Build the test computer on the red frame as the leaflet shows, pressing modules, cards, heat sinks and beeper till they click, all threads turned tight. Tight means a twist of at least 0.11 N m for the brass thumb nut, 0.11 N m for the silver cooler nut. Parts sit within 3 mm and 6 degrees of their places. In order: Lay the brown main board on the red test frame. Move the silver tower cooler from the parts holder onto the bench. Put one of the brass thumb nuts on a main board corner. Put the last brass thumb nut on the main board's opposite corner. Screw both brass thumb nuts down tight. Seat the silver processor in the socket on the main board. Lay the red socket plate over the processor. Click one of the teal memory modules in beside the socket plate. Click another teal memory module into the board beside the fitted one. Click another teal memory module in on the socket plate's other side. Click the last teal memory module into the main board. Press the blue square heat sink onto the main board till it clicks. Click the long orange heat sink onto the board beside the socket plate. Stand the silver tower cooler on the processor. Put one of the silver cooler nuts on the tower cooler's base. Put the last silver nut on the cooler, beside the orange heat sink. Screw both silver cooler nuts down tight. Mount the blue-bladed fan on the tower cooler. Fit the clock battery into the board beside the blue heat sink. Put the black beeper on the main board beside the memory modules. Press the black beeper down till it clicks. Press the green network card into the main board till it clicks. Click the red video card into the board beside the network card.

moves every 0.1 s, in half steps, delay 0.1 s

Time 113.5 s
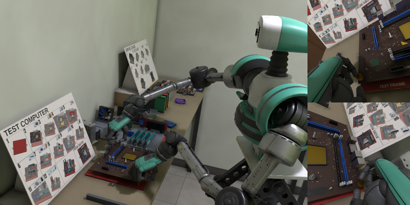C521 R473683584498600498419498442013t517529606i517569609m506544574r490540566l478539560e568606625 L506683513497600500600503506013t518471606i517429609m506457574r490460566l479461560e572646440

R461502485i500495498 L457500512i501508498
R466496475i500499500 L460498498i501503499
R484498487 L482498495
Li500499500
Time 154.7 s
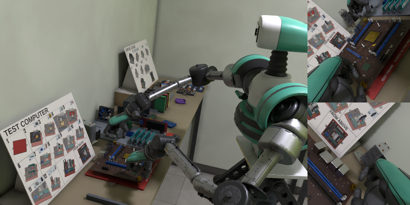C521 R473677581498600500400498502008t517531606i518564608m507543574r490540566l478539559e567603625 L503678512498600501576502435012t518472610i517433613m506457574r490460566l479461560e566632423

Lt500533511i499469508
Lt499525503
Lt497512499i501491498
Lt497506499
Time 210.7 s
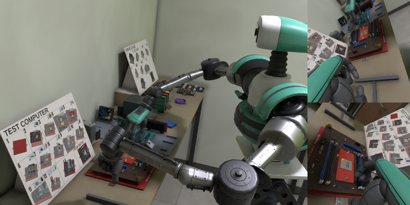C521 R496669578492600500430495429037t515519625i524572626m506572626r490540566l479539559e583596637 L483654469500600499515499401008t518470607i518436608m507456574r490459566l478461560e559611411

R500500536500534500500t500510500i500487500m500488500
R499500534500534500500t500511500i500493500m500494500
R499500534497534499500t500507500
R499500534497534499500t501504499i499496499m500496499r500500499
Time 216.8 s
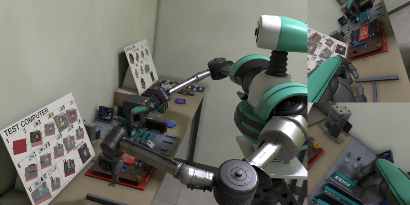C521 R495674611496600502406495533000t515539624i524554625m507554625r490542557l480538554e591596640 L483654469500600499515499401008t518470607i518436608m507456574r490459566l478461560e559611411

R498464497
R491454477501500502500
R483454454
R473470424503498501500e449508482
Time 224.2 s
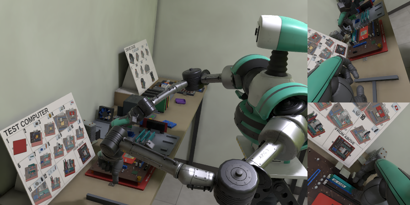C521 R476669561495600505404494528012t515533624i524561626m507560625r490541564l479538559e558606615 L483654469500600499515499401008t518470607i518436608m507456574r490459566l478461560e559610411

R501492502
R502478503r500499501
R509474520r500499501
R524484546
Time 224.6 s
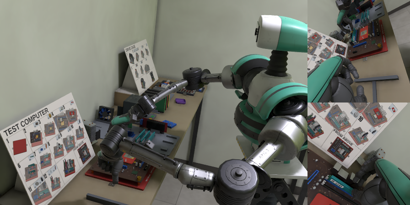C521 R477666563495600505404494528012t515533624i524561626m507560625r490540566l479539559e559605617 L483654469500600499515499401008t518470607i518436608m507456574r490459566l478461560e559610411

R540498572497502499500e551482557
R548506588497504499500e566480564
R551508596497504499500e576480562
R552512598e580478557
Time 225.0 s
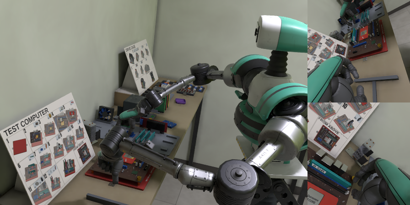C521 R488667583495600504405494531012t515533624i524561626m507560625r490540566l479539559e573601630 L483654469500600499515499401008t518470607i518436608m507456574r490459566l478461560e559611411

R550510599497502499500
R551512596
R545510588497502499500
R541514574
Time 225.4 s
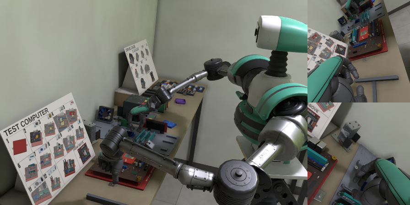C521 R498669603495600502405495532012t515533624i524561626m507560625r490540566l479539559e590596639 L483654469500600499515499401008t518470607i518436608m507456574r490459566l478461560e559611411

R529518553
R515522529
R505520511
R501510504500502500500
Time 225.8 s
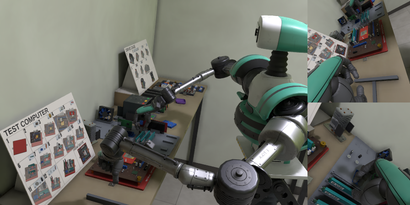C521 R501673609495600502405495532012t515533624i524561626m507560625r490540566l479539559e596594641 L483654469500600499515499401008t518470607i518436608m507456574r490459566l478461560e559611411

hold
hold
hold
R500514500
R500528500
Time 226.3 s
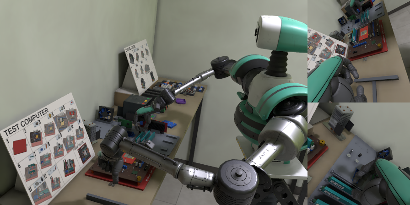C521 R501674609495600502406495533012t515533624i524561626m507560625r490540566l479539559e595595641 L483654469500600499515499401008t518470607i518436608m507456574r490459566l478461560e559611411

R499530498
R499524498
R501518502
R503512501
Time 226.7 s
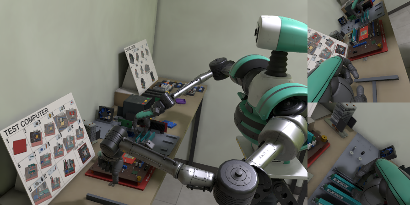C521 R501680609495600502406495533012t515533624i524561626m507560625r490540566l479539559e594597640 L483654469500600499515499401008t518470607i518436608m507456574r490459566l478461560e559611411

R502506499
hold
hold
R500500500t500502500i500496500m500497500
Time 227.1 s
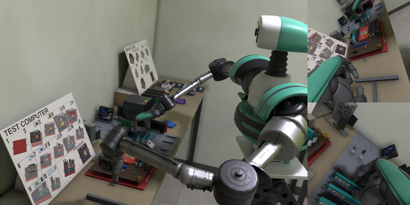C521 R501681609495600502406495533012t515534624i524561626m507560625r490540566l479539559e593597640 L483654469500600499515499401008t518470607i518436608m507456574r490459566l478461560e559611411

Rt500504500i500494500m500495500
Rt500504500i500494500m500495500
Rt500504500i500494500m500495500
Rt500499500i500494500m500494500
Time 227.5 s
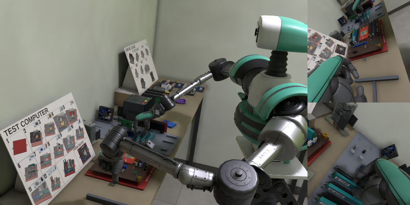C521 R501681609495600502406495533004t515536625i524555626m507555626r490540566l479539559e593597640 L483654469500600499515499401008t518470607i518436608m507456574r490459566l478461560e559611411

Rt501506498i499496498m499497498
Rt502516494i498493496m499495496r500501498l500500498
Rt503526489i497490494m499491494r500500497l501500497
Rt503526489i497488495r500500497
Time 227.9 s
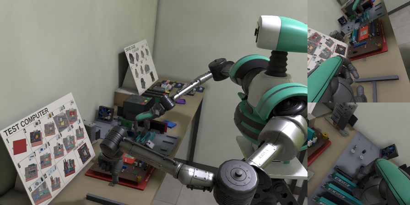C521 R501681609495600502406495533001t515538624i524554625m507554625r490540564l479539557e593597640 L483654469500600499515499401008t518470607i518436608m507456574r490459566l478461560e559611411

R500494500t503524490m499489495r500500497l501501497
R500490500t503523490m499489494r500500497
R500484500r500500497l500500498
R500480500r500500497l500500498
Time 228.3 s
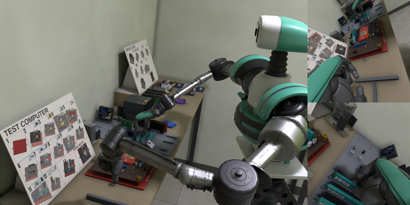C521 R501679609495600502406495533000t515539624i524554626m508554625r490540560l479540554e594597640 L483654469500600499515499401008t518470607i518436608m507456574r490459566l478461560e559611411

R500472500
R500468500r500501497l500501498
R500478500
R502494499
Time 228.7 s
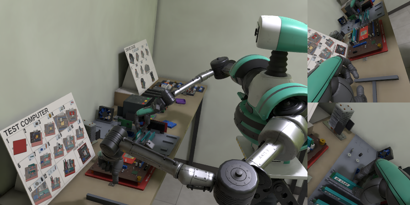C521 R501674609495600502406495533000t515539624i524554626m508554625r490541557l479541552e595595641 L483654469500600499515499401008t518470607i518436608m507456574r490459566l478461560e559611411

Rr499501499l500501499
hold
Rl501498502
Rl501498502
hold
Rr500501499l501498502
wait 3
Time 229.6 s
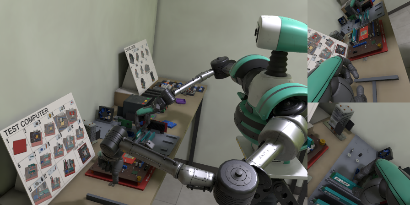C521 R501674609495600502406495533000t515539624i524554626m508554625r490543556l479538554e595595641 L483654469500600499515499401008t518470607i518436608m507456574r490459566l478461560e559611411

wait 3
R499484498
R496470491
R486470469
R474478440e458508488
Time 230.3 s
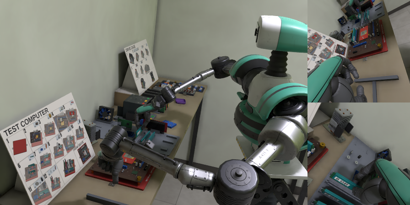C521 R499669604495600502406495533000t515539624i524554626m508554625r490543556l479538554e594595641 L484654469500600499515499401008t518470607i518436608m507456574r490459566l478461560e559611411

R464484416501500502500
R457486406
R457492401503498501500
R456490400504498502500
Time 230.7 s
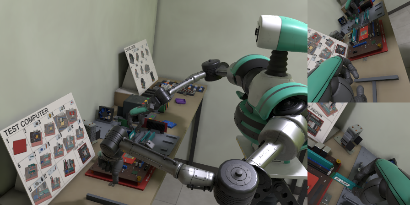C521 R491667586495600503406494532000t515539624i524554626m508554625r490543556l479538554e579600634 L483654469500600499515499401008t518470607i518436608m507456574r490459566l478461560e559611411

R456488400502500503500e421522445
R459490404e425516440
R464494416501500502500e437514444
R471500433e453514452
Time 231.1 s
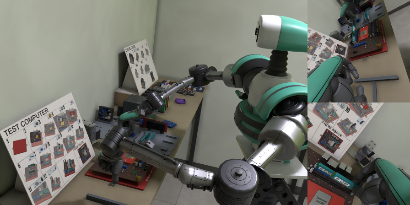C521 R481666564493600504406492532000t515539624i524554626m508554625r490543556l479538554e563604622 L483654469500600499515499401008t518470607i518436608m507456574r490459566l478461560e559610411

R482510459501500502500e473512468
R492518481
R498514494
hold
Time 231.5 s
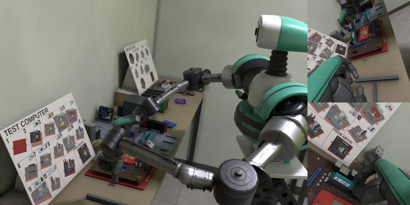C521 R479668560493600505406492532000t515539624i524554626m508554625r490543556l479538554e559606616 L483654469500600499515499401008t518470607i518436608m507456574r490459566l478461560e559610411

R502500499
hold
hold
R500504500496496501500
R500508500493494500500
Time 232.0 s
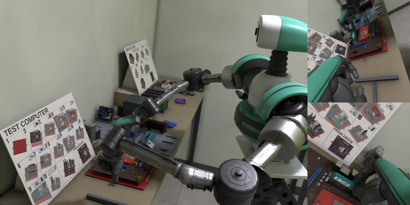C521 R479668560493600504406492532000t515539624i524554626m508554625r490543556l479538554e559606617 L483654469500600499515499401008t518470607i518436608m507456574r490459566l478461560e559610411

R501508502
R500508500
R502506499
hold
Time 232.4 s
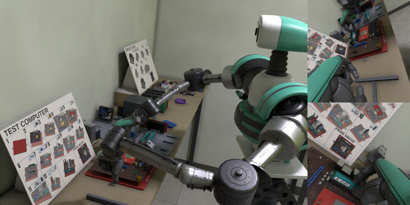C521 R480671560493600501405492530000t515539624i524554626m508554625r490543556l479538554e560607617 L483654469500600499515499401008t518470607i518436608m507456574r490459566l478461560e559610411

R500500500
R498502501
R498506501
R500508500
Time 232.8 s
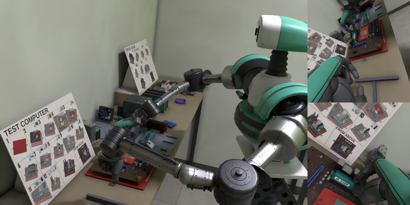C521 R479671560493600501405492530000t515539624i524554626m508554625r490543556l479538554e560607617 L483654469500600499515499401008t518470607i518436608m507456574r490459566l478461560e559610411

hold
R501504497
hold
hold
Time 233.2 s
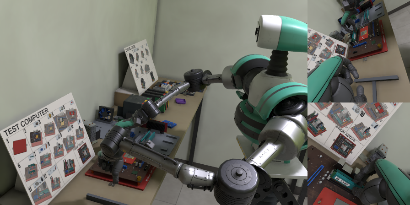C521 R479672560492600501405492530000t515539624i524554626m508554625r490543556l479538554e560608617 L483654469500600499515499401008t518470607i518436608m507456574r490459566l478461560e559610412

Rt502517493i498491496m498492495
Rt501506498i499497499m499497499
Rt500499500i500501500m500501500
Rt500499500i500501500m501501500
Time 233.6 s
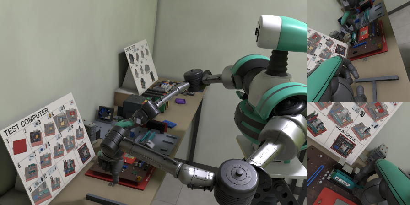C521 R479672560492600501405492530002t515537624i524554626m507555625r490543556l479538554e560608617 L483654469500600499515499401008t518470607i518436608m507456574r490459566l478461560e559610411

Rt500499500i500502500m501502500
Rt500499500i500503500m500502500
Rt501497500i500505500m500504500
Ri500505500m500505500
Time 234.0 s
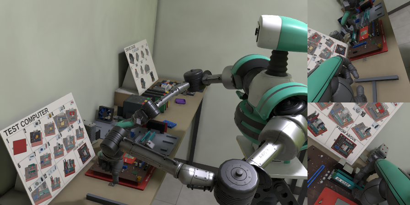C521 R480672560492600501405492530008t515534624i524556625m508557624r490543556l479538554e560608617 L483654469500600499515499401008t518470607i518436608m507456574r490459566l478461560e559610411

Rt500499500i500505501
Rt500501500i501505501m501504501
Ri501505501
Ri501505501
R497498502i501505502
R497490502i501505502m501503502
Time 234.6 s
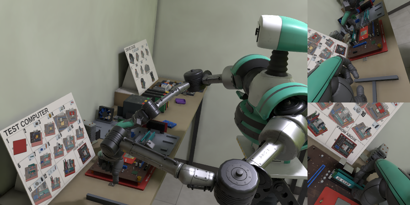C521 R480672559493600501405493530009t515534624i524558625m508559624r490543556l479538554e560608617 L484654469500600499515499401008t518470607i518436608m507456574r490459566l478461560e559610411

R499480503
R506478498i501504501m500501500r500500501l500500501
R514480493i500500499m498499499r500499502
R517488493t500499500i499498499r500498506l500500502
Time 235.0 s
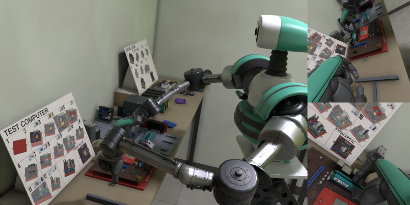C521 R481668559493600501405492530013t515534624i525563626m508562625r490542557l479538555e561607618 L483654469500600499515499401008t518470607i518436608m507456574r490459566l478461560e559610411

R515494494m498499500r500499504
R509500496l500501503
Ri500499500r500500502
R500500500l500501502
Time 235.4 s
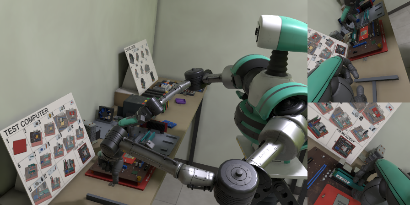C521 R483668558492600501405492530012t515534624i524561625m506561625r490541562l478538558e561607619 L483654469500600499515499401008t518470607i518436608m507456574r490459566l478461560e559610411

Rr500500502
Rr500500502l501501501
R500502500r500500502
R499506503
R499508503r500499501
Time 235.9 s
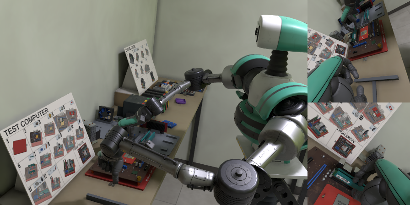C521 R483668558492600501405492530012t515534624i524560625m506561625r490541565l479539559e561607618 L483654469500600499515499401008t518470607i518436608m507456574r490459566l478461560e559610411

R501510502
R503514501
R501518502
R501518502
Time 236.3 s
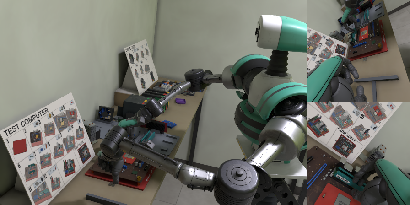C521 R483670558492600501405492530011t515534624i524559625m506560625r490540566l479539559e561608618 L483654469500600499515499401008t518470607i518436608m507456574r490459566l478461560e559610411

R501516502
R501520502i499501500
R501524502i499502500e496500498
R504526502m500501502
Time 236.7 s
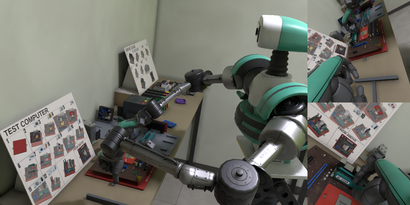C521 R482671558491600501405491530010t515534624i523558624m506559624r490540566l479539559e561608618 L484654469500600500515500401008t518470607i518436608m507456574r490459566l478461560e559611411

R504528502i500503501
R502524503499500496500m500502502
R504520502i501504502m501503503
R506516501m501504503
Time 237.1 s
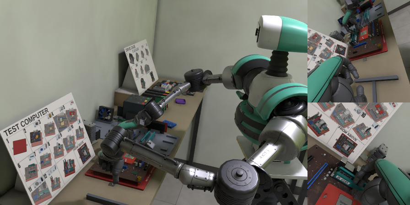C521 R482672558491600501405491530010t515534624i523558625m506559624r490540566l479539559e561608618 L484654469500600500515500401008t518470607i518436608m507456574r490459566l478461560e559611411

R504508502i501505502
R504500502m500504503
R501492502i501504501
R501480502i501500500
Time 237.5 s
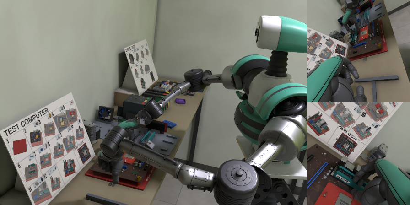C521 R483670559493600501405493530014t515534624i524563626m506562627r490540566l479539559e561607618 L483654469500600499515499401008t518470607i518436608m507456574r490459566l478461560e559611411

R500472500i500498499m500501499
R502480499i499497499m500498498
hold
hold
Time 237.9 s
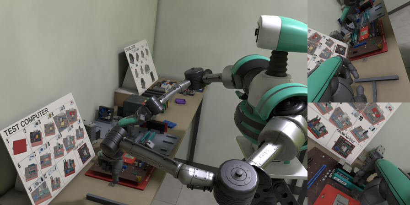C521 R483667558493600501405493530012t515534624i523560625m506561626r490540566l479539559e561606619 L483654469500600499515499401008t518470607i518436608m507456574r490459566l478461560e559611411

hold
R507500517t500499500i500501500
R518500536
R532502561500502500500
R544504582501502497500
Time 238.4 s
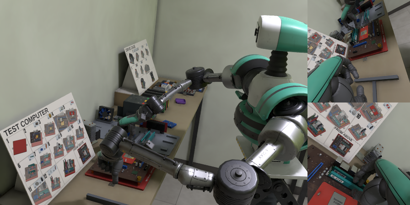C521 R485667564493600501405493530013t515533624i523561625m506561626r490540566l479539559e566605624 L483654469500600500515499401008t518470607i518436608m507456574r490459566l478461560e559611411

R549506597e576472562
R553506606499502498500e584464559
R556506610499502498500
R556506607501502497500
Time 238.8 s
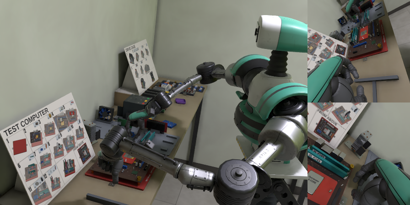C521 R496668585494600501405494532013t515533624i523561625m506561626r490540566l479539559e584598637 L483654469500600500515499401008t518470607i518436608m507456574r490459566l478461560e559611411

R550506594501502497500
R541510578
R526520552
R514524527
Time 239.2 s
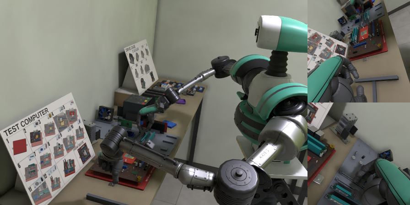C521 R507671605495600502405495532013t515533624i523561625m506561626r490540566l479539559e599593642 L484654469500600499515499401008t518470607i518436608m507456574r490459566l478461560e559611411

R505516511
hold
R500500500
hold
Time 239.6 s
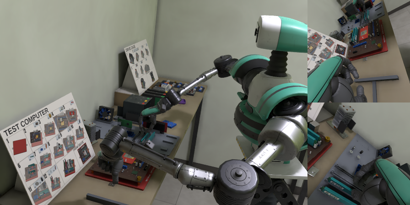C521 R508673607495600502406495532013t515533624i523561625m506561626r490540566l479539559e599593642 L483654469500600499515499401008t518470607i518436608m507456574r490459566l478461560e559611411

R500502500
R500516500500502500500
R501528497
R502530496
R502524499
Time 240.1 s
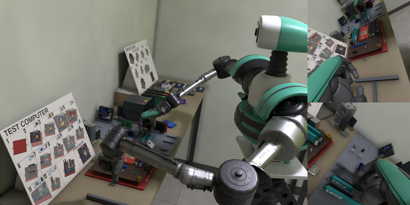C521 R508678606496600502406495533013t515533624i523561625m506561626r490540566l479539559e598595641 L483654469500600499515499401008t518470607i518436608m507456574r490459566l478461560e559611411

R501518502
R500512500
R500506500
R500502500
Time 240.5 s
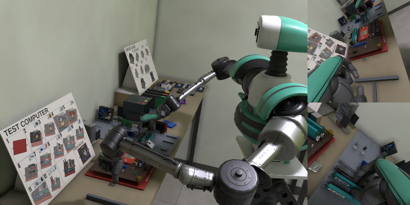C521 R508681606495600502406495533013t515533624i523561625m506561626r490540566l479539559e597596641 L483654469500600499515499401008t518470607i518436608m507456574r490459566l478461560e559611411

hold
Rt500499501
Rt500501501i500498500m500497500
Rt500504501i500495500m500494500
Rt500505500
Rt500506500i500495500m500494500
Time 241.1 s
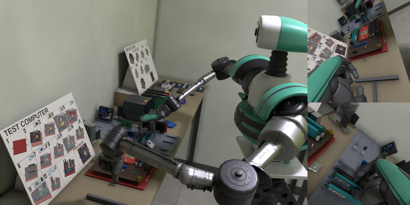C521 R508681606496600502406495533006t515536625i523557625m506556626r490540566l479539559e597596641 L483654469500600499515499401008t518470607i518436608m507456574r490459566l478461560e559611411

Ri500495500m500497500
Rt500501499i500495500m500499499
Rt501508498i500498499m500496498
Rt502518494i498494497m499491496r500501498l500500498
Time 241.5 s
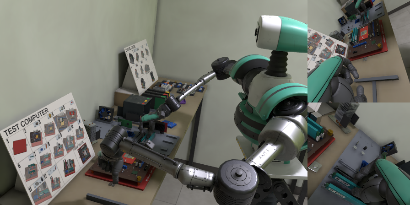C521 R508681606495600502406495533003t515537625i524554626m507555626r490540566l479539559e597596641 L483654469500600499515499401008t518470607i518436608m507456574r490459566l478461560e559611411

Rt503527489i497490495m499487494r500500497
Rt503528488i497488495m498486493r500500497l501500497
Rr500500497
R500494500m499486492r500500497l501500498
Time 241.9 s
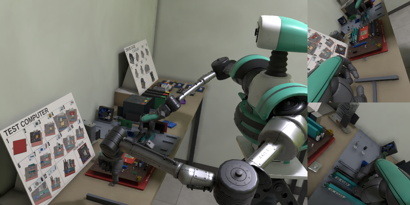C521 R508681606495600502406495533000t514539625i523554625m503554626r490540562l479539557e597596641 L483654469500600499515499401008t518470607i518436608m507456574r490459566l478461560e559611411

R500490500i498488495r500500497l500500498
R500484500
R502480499m498486493r500501497l500500498
R502474499
